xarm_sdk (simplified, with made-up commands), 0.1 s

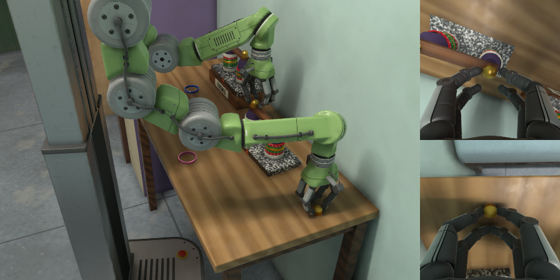R 530 -196 816, 0 0 -100, -95 -32 0, 18, tips 18 -16 147, 18 18 147, -18 5 142, -18 -6 143. L 428 157 947, 0 0 -100, -63 78 0, 31, tips 18 24 147, 18 -24 146, -18 -24 147, -18 24 146. Base. Camera 202 -999 1617, 5 82 -58, 100 -7 -2
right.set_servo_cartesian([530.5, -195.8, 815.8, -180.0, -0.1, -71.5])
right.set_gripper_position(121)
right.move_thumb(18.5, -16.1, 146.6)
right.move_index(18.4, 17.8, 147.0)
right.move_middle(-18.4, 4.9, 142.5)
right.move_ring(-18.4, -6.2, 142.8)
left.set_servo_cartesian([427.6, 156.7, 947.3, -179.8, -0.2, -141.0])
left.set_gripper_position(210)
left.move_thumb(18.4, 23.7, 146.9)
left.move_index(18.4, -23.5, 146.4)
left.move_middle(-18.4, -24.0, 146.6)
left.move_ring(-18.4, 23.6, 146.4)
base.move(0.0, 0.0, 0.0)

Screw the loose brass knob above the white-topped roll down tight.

right.set_servo_cartesian([530.6, -195.9, 815.8, -179.9, -0.1, -71.5])
right.set_gripper_position(22)
right.move_thumb(18.5, 1.8, 138.7)
right.move_index(18.4, -8.1, 135.1)
right.move_middle(-18.4, -7.2, 136.1)
right.move_ring(-18.4, 6.3, 136.5)
left.set_servo_cartesian([421.0, 162.2, 947.8, -179.9, -0.2, -112.0])
left.set_gripper_position(212)
left.move_thumb(18.4, 23.8, 146.0)
left.move_index(18.4, -23.6, 147.1)
left.move_middle(-18.4, -23.6, 146.6)
left.move_ring(-18.4, 23.5, 146.6)
